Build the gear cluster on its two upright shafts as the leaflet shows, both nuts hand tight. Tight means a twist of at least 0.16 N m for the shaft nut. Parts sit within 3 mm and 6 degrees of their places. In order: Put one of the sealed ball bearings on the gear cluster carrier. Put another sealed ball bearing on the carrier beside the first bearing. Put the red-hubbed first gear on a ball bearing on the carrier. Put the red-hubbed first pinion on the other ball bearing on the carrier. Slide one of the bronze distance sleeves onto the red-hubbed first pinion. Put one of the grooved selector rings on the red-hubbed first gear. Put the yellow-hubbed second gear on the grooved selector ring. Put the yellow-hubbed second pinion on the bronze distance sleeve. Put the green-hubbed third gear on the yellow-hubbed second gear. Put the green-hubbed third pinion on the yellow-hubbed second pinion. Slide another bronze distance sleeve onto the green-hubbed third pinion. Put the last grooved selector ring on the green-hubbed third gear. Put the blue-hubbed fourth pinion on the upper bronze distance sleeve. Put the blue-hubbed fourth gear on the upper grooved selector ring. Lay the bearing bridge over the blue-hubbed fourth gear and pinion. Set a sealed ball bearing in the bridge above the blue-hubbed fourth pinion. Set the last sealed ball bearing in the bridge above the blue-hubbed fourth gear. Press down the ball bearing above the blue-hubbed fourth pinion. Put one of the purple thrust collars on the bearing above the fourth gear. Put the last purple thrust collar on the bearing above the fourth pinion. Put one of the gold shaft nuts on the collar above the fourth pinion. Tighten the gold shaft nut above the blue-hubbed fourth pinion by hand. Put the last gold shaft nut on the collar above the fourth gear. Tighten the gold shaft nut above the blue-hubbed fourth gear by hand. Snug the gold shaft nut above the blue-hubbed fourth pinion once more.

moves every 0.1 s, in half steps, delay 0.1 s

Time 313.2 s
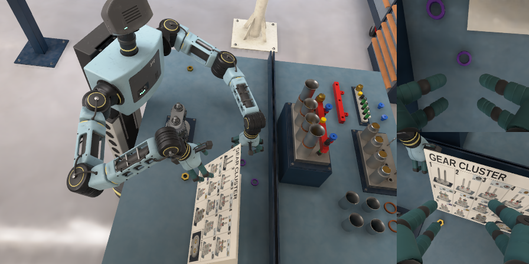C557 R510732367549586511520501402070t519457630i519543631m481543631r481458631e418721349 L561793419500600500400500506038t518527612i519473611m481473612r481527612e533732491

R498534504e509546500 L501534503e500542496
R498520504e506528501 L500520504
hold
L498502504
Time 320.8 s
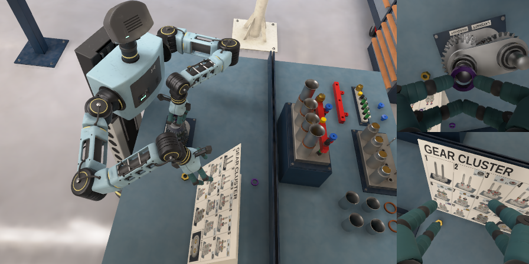C557 R510738367549586511520501402070t519457630i519543631m481543631r481458631e419729349 L487762438500600500537500593021t518519608i519482608m481495608r481505608e537717494

L498524504
L499516502t500493496i500511492m500511492r500489492
Lt500497499i500504498m500504498r500496498
Lt500501500i500499500m500499500r500501500
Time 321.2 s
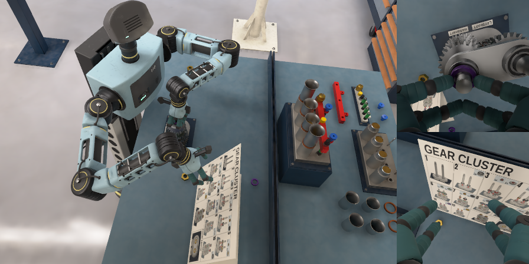C557 R510738367549586511520501402070t519457630i519543631m481543631r481458631e419729349 L487767438500600500537500593021t519519608i519482608m481495608r481505608e537719495

Lt500503500i500497500m500497499r500503499
Lt500505501i500494500m500495499r500505499
Lt500513508i500486507m500480502r500520502
Lt500514509i500491505m500481503r500519503
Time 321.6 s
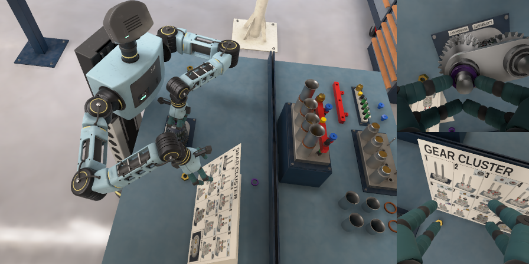C557 R510738367549586511520501402070t519457630i519543631m481543631r481458631e419729349 L487767438500600500537500593026t518521608i519480608m481492609r481508609e537720495

Lt500513508i500496502
Lt500499499
Lt500494495i500501499
hold
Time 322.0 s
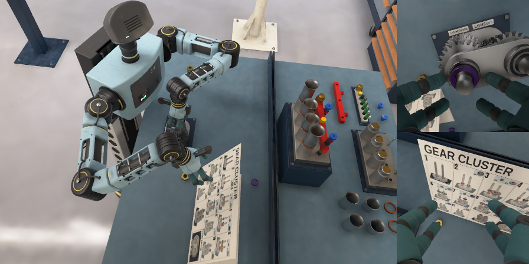C557 R510738367549586511520501402070t519457630i519543631m481543631r481458631e419729349 L487768438500600500537500593046t519534617i519472612m481474611r481526611e537720495

hold
L498498504
L498488504
L498478504
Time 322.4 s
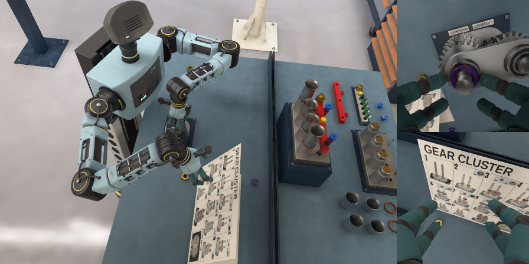C557 R510738367549586511520501402070t519457630i519543631m481543631r481458631e419729349 L487767438500600500537500593039t519528612i519472612m481473611r481527611e537720495

L499466502
L499460502
L500462504
L500470504
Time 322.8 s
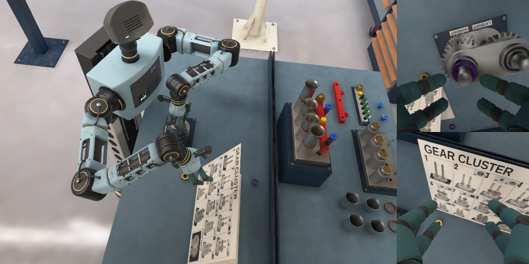C557 R510738367549586511520501402070t519457630i519543631m481543631r481458631e419729349 L487762438500600500537500593039t519528612i519472612m481473611r481527611e537717494

L498482504502500501500
hold
L499496502
hold
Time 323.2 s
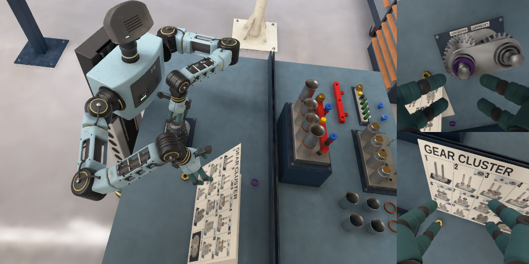C557 R510738367549586511520501402070t519457630i519543631m481543631r481458631e419729349 L487759438500600500537500593039t519528612i519472612m481473611r481527611e537716494

hold
L507490505
L516478507497498501500
L547470512497494501500
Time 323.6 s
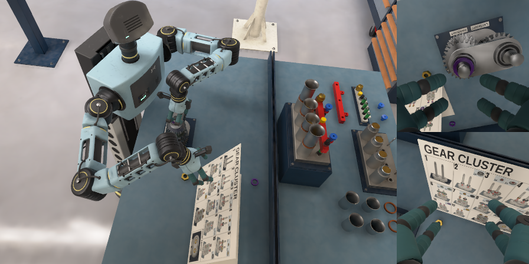C557 R510738367549586511520501402070t519457630i519543631m481543631r481458631e419729349 L487758438500600501537499593039t519528612i519472612m481473611r481527611e537716494

L577470519500490500500e516478562
L610488523500488500500e517478580
L628510526500486500500e517494586
L635534525501486498500
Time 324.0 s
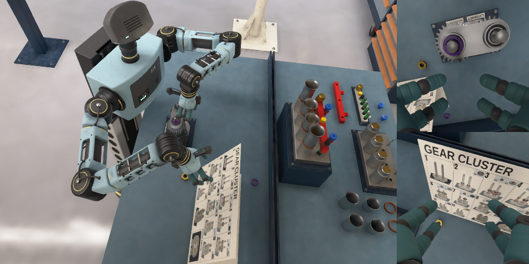C557 R510738367549586511520501402070t519457630i519543631m481543631r481458631e419730349 L499754440499600500533500595039t519528612i519472612m481473611r481527611e539713504

L635550525501486498500
L634562524501488498500
L632568523499490497500
L630572523499490497500
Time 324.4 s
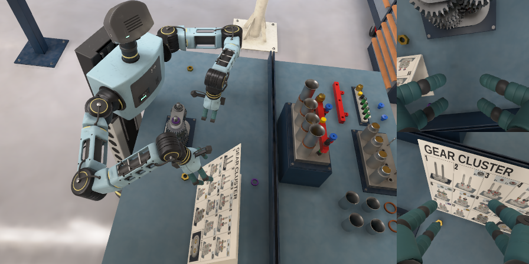C557 R510738367549586511520501402070t519457630i519543631m481543631r481458631e419729349 L523761443498600500525500597039t519528612i519472612m481473611r481527611e542717517

L630576523500490496500
L628576522500490496500
L627576524500490496500
L628574522499488497500
